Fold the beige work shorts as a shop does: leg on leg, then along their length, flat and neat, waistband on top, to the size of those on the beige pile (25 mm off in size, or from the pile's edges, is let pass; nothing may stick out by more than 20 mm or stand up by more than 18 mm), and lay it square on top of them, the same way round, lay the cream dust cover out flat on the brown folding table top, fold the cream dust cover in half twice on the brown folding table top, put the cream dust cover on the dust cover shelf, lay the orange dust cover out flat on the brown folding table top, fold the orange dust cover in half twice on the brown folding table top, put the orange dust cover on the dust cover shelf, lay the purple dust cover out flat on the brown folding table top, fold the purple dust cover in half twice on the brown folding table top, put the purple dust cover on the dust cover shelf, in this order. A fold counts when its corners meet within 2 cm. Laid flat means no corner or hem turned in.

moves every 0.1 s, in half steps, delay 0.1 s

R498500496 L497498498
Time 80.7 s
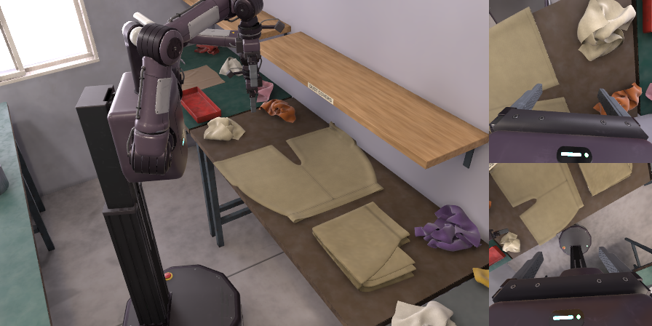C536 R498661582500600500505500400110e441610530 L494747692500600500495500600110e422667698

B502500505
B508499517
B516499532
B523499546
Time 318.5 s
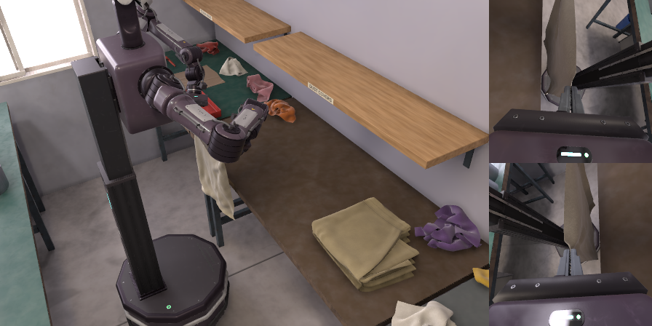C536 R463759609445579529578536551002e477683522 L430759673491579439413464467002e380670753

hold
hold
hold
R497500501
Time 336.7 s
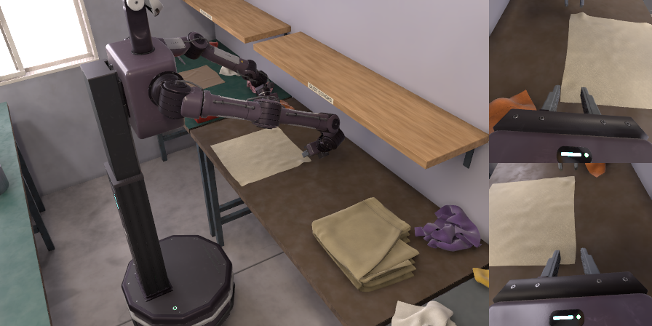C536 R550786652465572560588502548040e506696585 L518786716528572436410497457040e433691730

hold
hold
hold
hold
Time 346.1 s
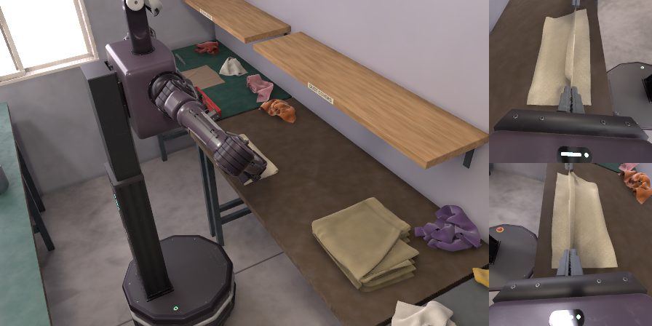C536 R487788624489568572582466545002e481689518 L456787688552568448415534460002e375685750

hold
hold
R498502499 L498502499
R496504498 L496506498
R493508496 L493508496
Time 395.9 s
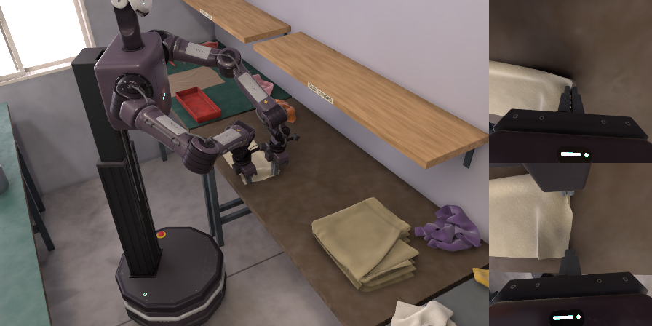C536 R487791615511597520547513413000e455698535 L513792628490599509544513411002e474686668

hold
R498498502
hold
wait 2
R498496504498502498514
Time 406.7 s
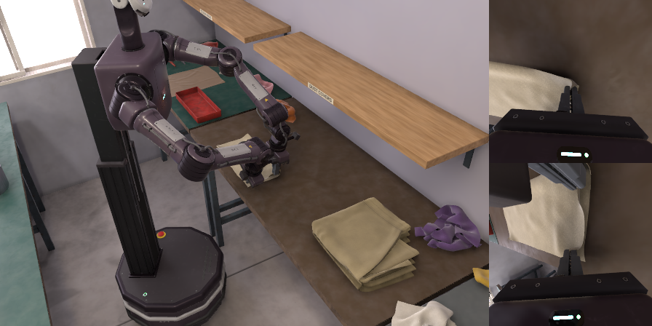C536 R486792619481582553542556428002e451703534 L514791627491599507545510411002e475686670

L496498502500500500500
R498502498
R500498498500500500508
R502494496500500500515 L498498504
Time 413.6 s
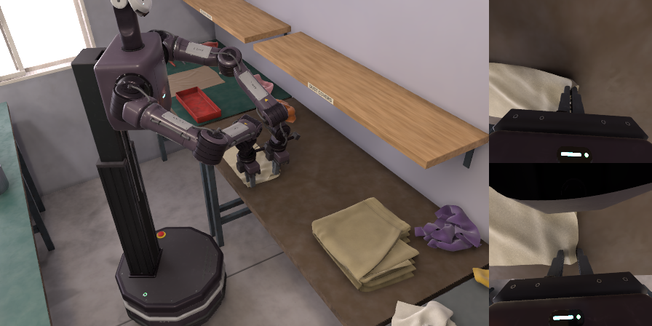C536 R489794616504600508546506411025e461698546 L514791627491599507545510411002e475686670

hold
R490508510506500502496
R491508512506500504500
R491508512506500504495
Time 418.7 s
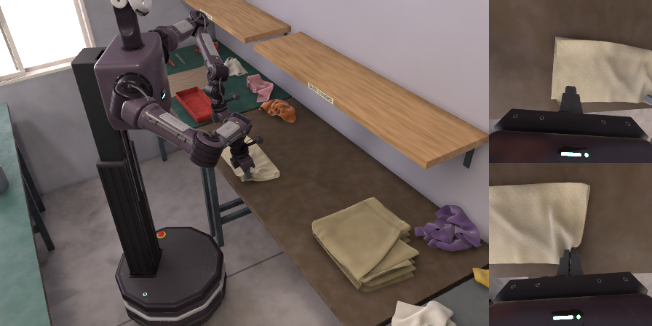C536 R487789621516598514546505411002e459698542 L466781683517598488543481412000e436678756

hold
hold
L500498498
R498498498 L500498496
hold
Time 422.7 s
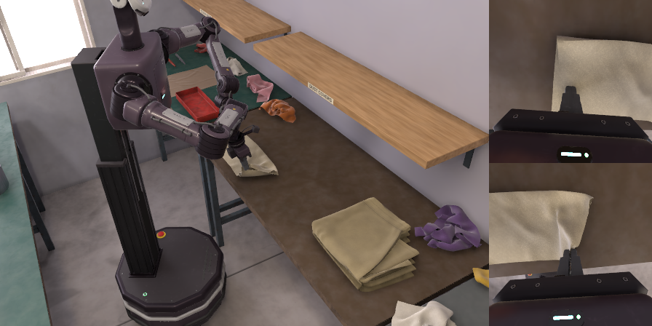C536 R485782625520598506544497410002e463696549 L468794685506600496545494411000e448683748

L502504510
L503504514
L503504514
L503504514
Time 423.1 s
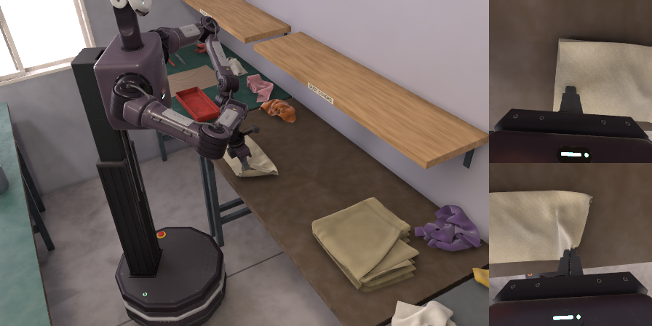C536 R485782625520598507544497410002e463696549 L469794687506600496545494411000e447682749

L503504514
L501504514
L501504512
L500504510
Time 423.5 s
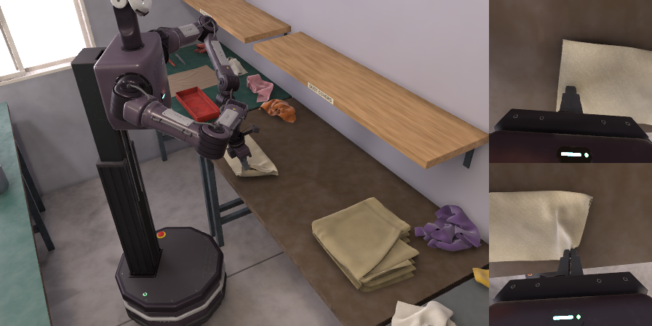C536 R485781625520598507544497410002e463696549 L469794689506600496545493411000e446682750

L500502508
L500498506
L500490504
L500478502e500486502
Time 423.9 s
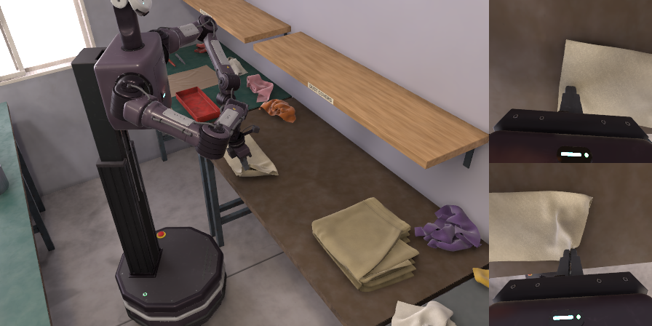C536 R485782625520598506544497410002e463696549 L470793690506600496545494411000e445681751

Re504490504 L500468498
L506466492500500498500
L510470490498500496500
L511474485498500496500
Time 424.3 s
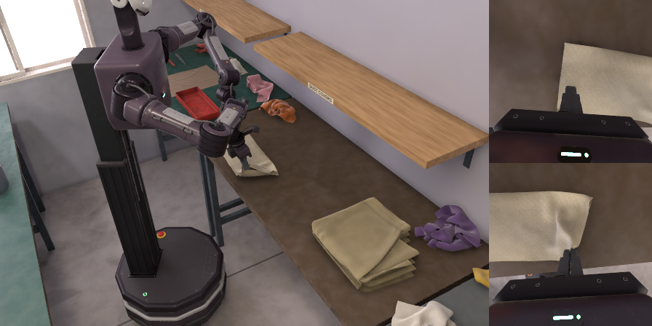C536 R485781625520598506544497410002e464695550 L471787689507600495545492411000e444678752

L513476483498500496500
L515478479498500496500
L515482479496500494500
L511488483
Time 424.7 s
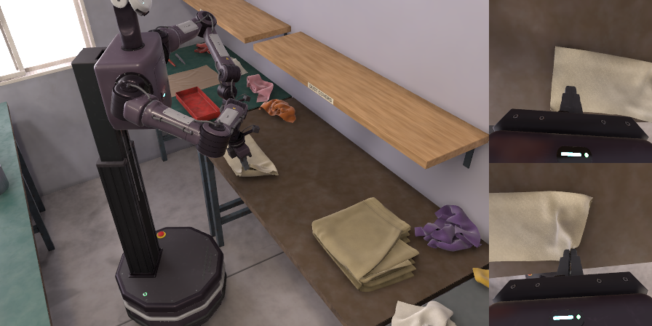C536 R485781625520598506544497410002e464695550 L474782686510599493545489411000e445677752

L506492490
L502494494500500498500
hold
hold
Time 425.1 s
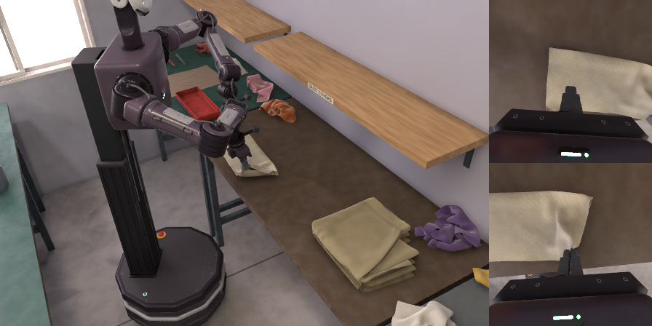C536 R485781625520598506544497410002e464695550 L476781684512599492545488411000e445677751

hold
R498500498500500498500 L507496488500500502500
R498502498502500498500 L517492475500500504514
R500502496504500496500 L528488461500500506509
R500502492504498496500 L538486448500500506515
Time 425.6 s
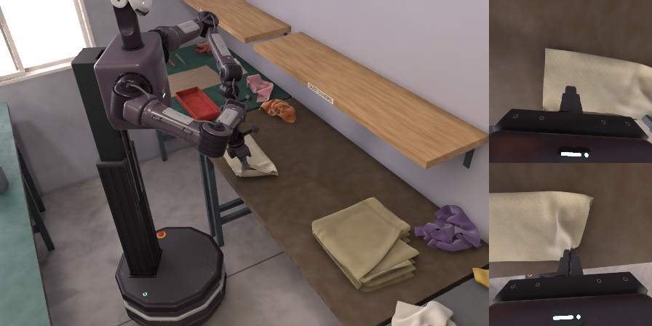C536 R485782625521597507544497410002e463695548 L479780680510599492545489411000e451677747

R498502494504498496500 L539486444500500506500
R498504494504500496500 L539488444500500506512
R498504496504500496500 L539492444500500506500e551498438
R498504496504500496500 L537496444502500506506e549494436
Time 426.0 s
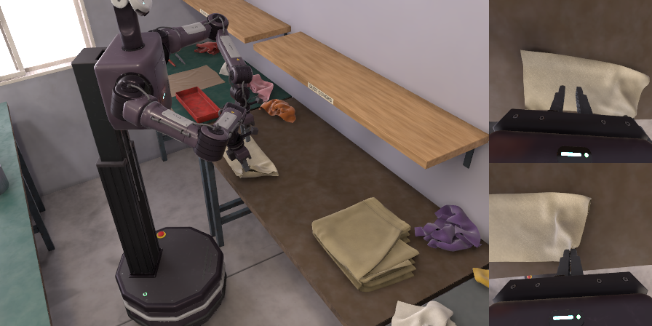C536 R485783624524597510545498411002e462696545 L488778668505600492545491411021e463676734

R500502494504500498500 L537496442502502506500
R500502492504500498500 L537496442502502506504
R502504494 L537498442502500504500
R500506494502498498500 L535500442504500502500
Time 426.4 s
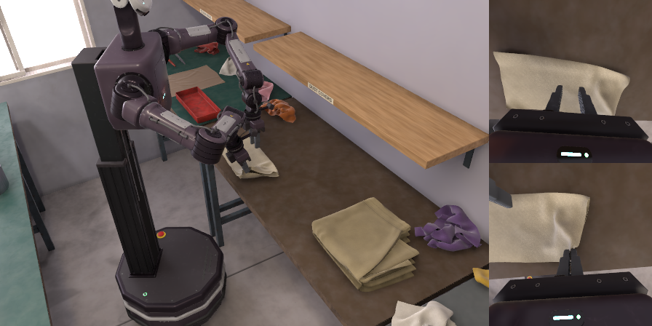C536 R486784623526596513545500411002e460696542 L497777656500600494545495411031e472677719

R500504494504498500500 L535504444504500502500
R498504492504500500500 L535510444504500502506
R498506492 L533514444506500502500
R500506492502498500500 L531518444506500504503
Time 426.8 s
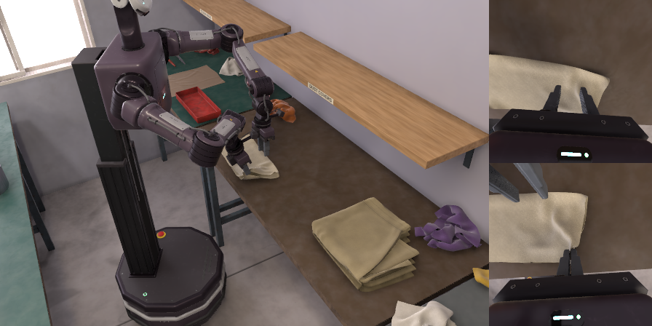C536 R486785621526595515545501411002e458697540 L505779643498600497545499411037e477679702

R500506492 L529524445506500504500
R500506492502500500500 L530526449506500502500
R498504496 L520518463
R498500498502500500500 L511510477502500500500
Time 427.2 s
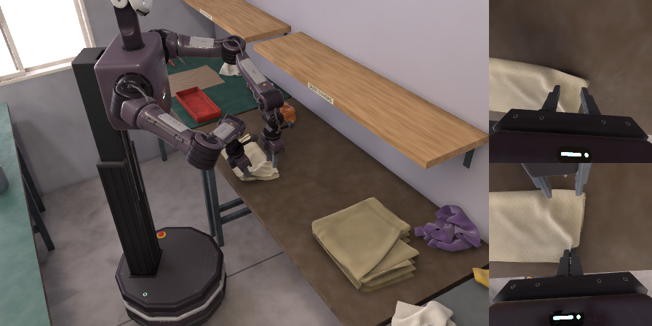C536 R486787619526595517546503411002e457697537 L512785631495600502545505411040e477683683

R498498500 L504504492
hold
R498500502
L498498502
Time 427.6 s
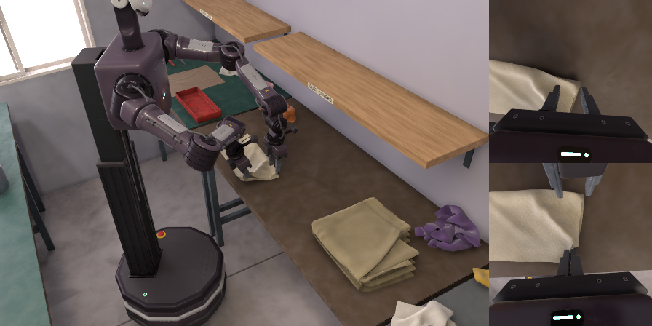C536 R486787619526595517546504411002e456697537 L513786629494600503545505411040e477684680

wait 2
R498498502
L498498504
R500498502
hold
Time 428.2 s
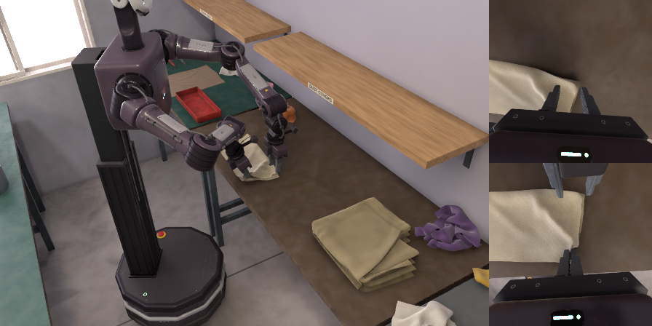C536 R486787619526595517546504411002e456697537 L514786629495600503545505411040e477684680

L496498502
hold
hold
L498502500500506500500
L500508498500512500500
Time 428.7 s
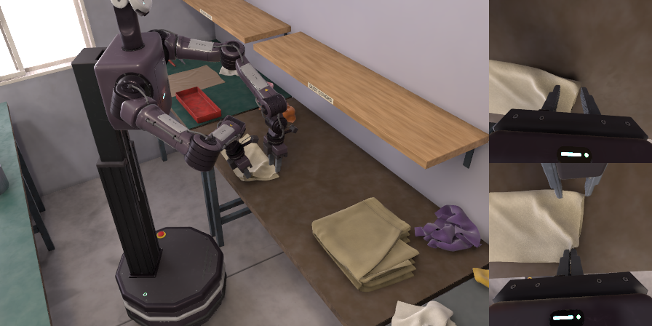C536 R486787619526595517546504411002e456697537 L513786629495600503545505411040e477684680

L500514496500516500500
L502518496500518500500
L502518496500514500500
L500518498500508498500
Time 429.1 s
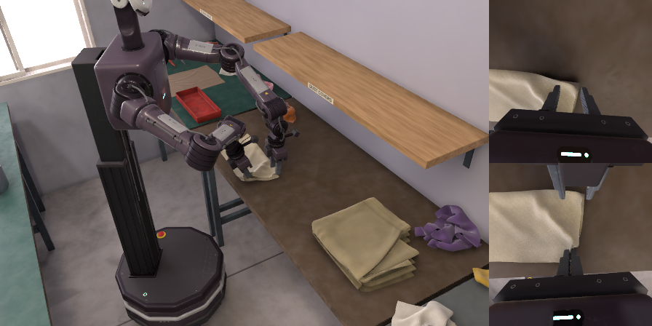C536 R486787619526595517546504411002e456697537 L514789628495600504533505406040e476686676

L498520498500504498500
L496520502500502500503
L496514502
L498508502
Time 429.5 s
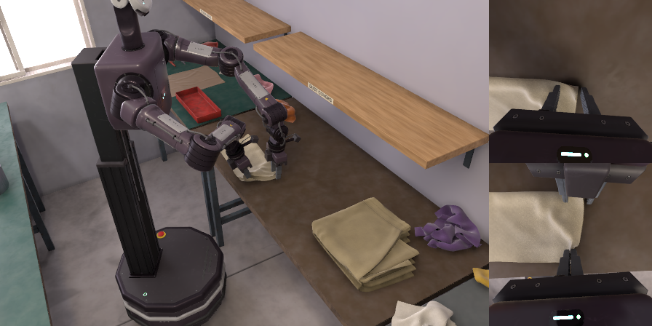C536 R486787619526595517546504411002e456697537 L514794627495600504530505405040e475689674

L498504502500500500495
hold
hold
L498504502500500500490
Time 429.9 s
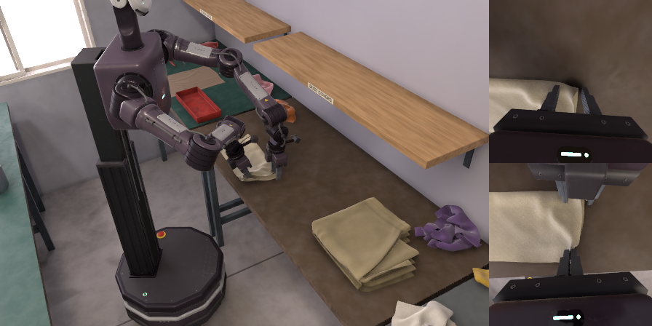C536 R486787619526595517546504411002e456697537 L514794627495600504530505405043e475689674

hold
hold
hold
L494502508502498500497
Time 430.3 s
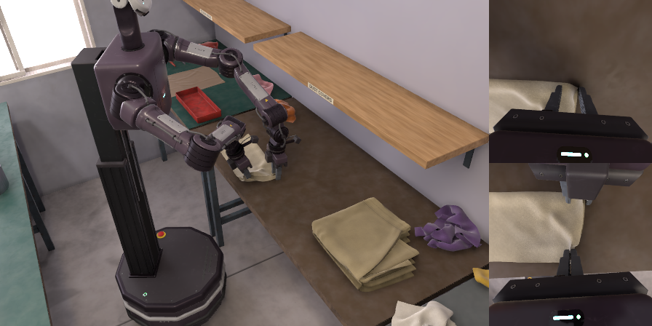C536 R486787619526595517546504411002e456697537 L515794627495600503530504405033e475689674

L494502510
R498498502 L493502514502500502493
L493502518
L493504516502500502496
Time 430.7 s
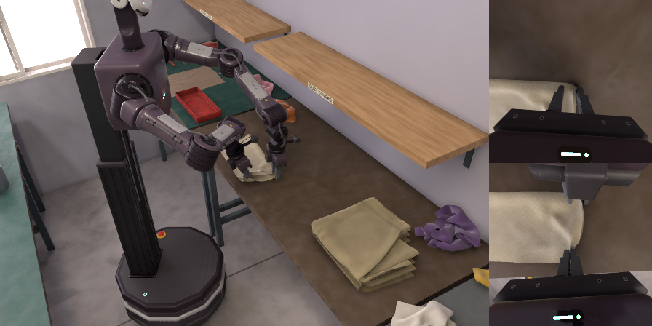C536 R486787619526595517546504411002e456697537 L514794627495600503530505405024e475689675

L493504516504498502500
L493504516506498502495
L493504516
L493504516506500502494
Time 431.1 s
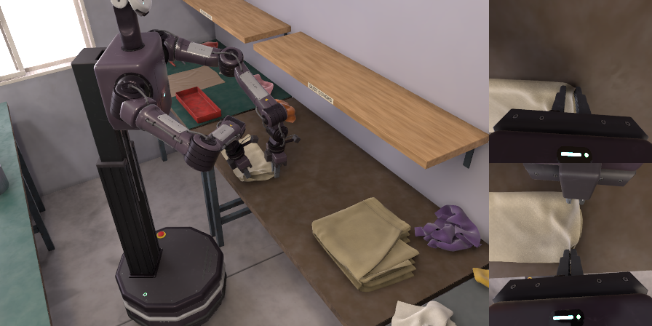C536 R486787619526595517546504411002e456697537 L514794628495600505530506405017e475689675

L493504518
L493504516504500502497
L493504514506498502500
L493502514506498502497
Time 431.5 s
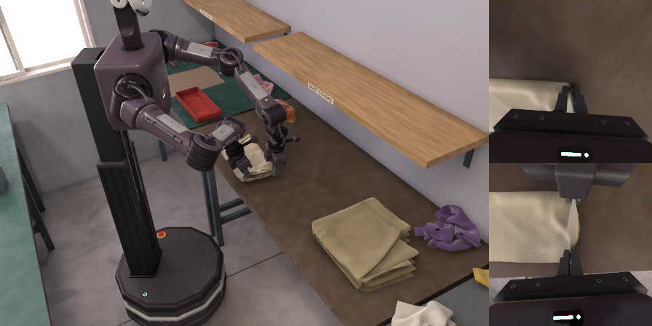C536 R486787619526595517546504411002e456697537 L514794630494600507530508405010e475689674

L493502514502500502500
L494502510498500500495
L494500508496500498500
L496500506496498498500
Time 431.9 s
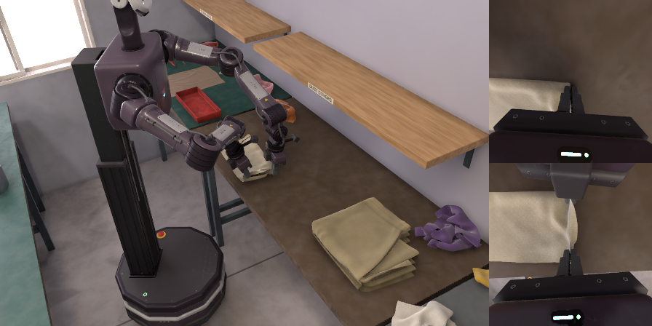C536 R486787619526595517546504411002e456697537 L513794631494600507530508405003e476688677

L496500504496498498500
L498500502496500500500
L498500500498500500500
hold
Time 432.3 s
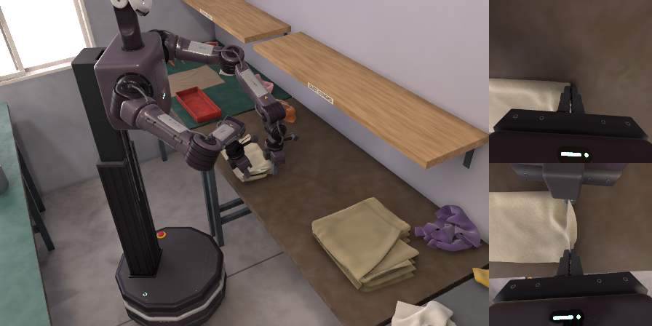C536 R486787620526595517546504411002e456697537 L513794631495600504531505405003e476688679

L498496502
L496492504
L496484506
L494478508498498500500
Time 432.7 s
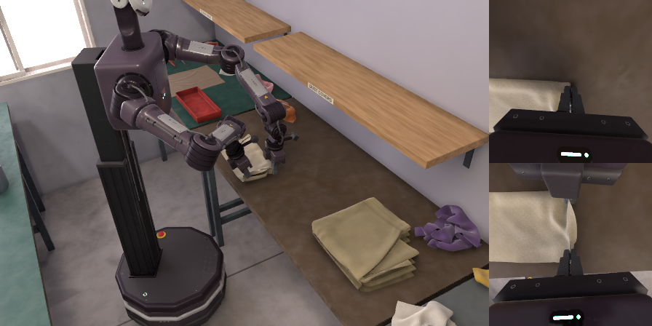C536 R486787619526595517546504411002e456697537 L513793632495600504531505405003e476687681

L494478510496494500500
L494482510496492500500
L494482510496490500500
L496482510494486500500e501486526
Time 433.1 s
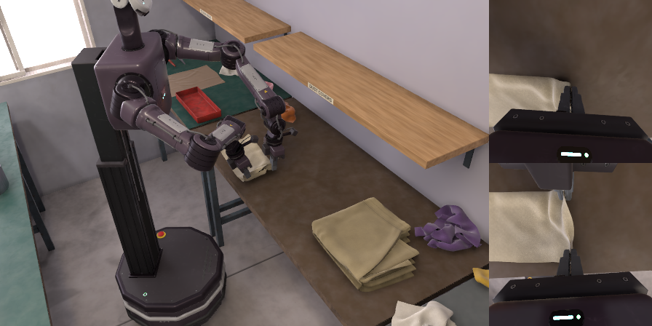C536 R486787619526595517546504411002e456697537 L512789633495600502534503406003e477685685

L498486508494488500500e501490520
L498490506496492500500
hold
hold
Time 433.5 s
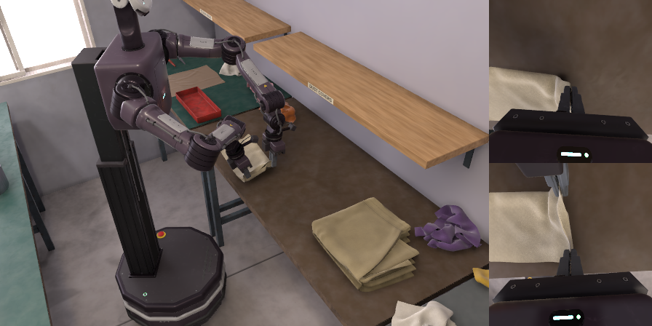C536 R486787620526595517546504411002e456697537 L512786635495600498542500409003e477683691

hold
R494496508496502502500 L498496504
R491492516492504504500 L498494510498500500500
R489486525488506507500 L499488516496502500500
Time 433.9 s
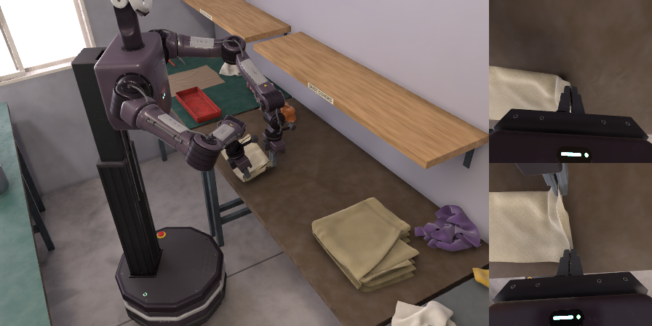C536 R486787621525596516545503411002e458697540 L512786635495600498542500409003e477683692

R487484531488508507500 L499484520494502498500
R484482533488506503500 L497482522494502498500
R481480531490504500500 L493482522494500498500
R481478529492502498500e525482553 L491478522494500498500
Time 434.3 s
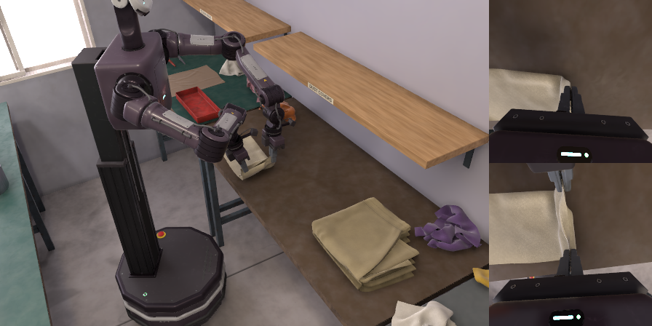C536 R483783627523597507541497409002e464698552 L512783639495600494541496409003e477681700

R483480527492500496500e528466551 L493478522494500496500
R487486519494500498500e520472541 L495482516496500496500
R488492511496500500500e511482524 L494488510498500498500
R492494504e505492514 L498494504
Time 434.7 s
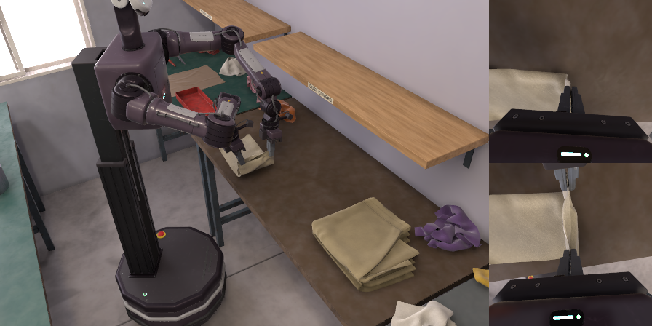C536 R481780632525597502540492409002e468693560 L510780643497599490540492409003e476679707

Re502498502
hold
hold
R496500498 B500501500
